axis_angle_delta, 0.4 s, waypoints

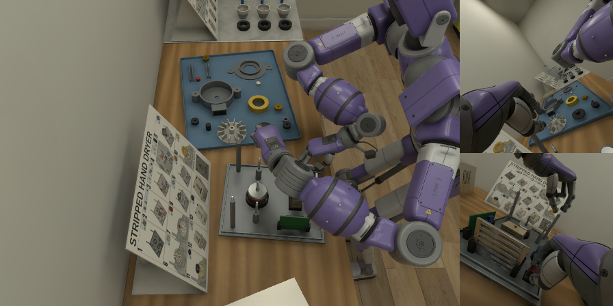R 329 127 45, 20 11 -97, 98 -8 19, 12, tips 14 34 124, 23 62 124, 6 61 125, -10 43 56. L 480 124 172, 20 -54 -82, -28 77 -57, 12, tips 15 -33 125, 23 -60 126, 6 -61 125, -10 -40 66. Base. Camera 565 851 1027, 1 -63 -78, -100 1 -1

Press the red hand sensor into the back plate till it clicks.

right position: -0.2 -0.1 -0.5; rotation: 0.63 0.07 0.78 0.6; gripper: 0.0; thumb: 0.0 0.8 -0.2; index: 0.0 -0.3 -0.1; middle: 0.0 -0.5 -0.2; ring: 0.0 0.0 0.0
left position: 0.0 0.0 0.0; gripper: 1.2; thumb: 0.0 0.1 0.0; index: 0.0 0.1 -0.1; middle: 0.0 0.0 0.0; ring: 0.0 0.0 0.0
base: 0.0 0.0 0.0
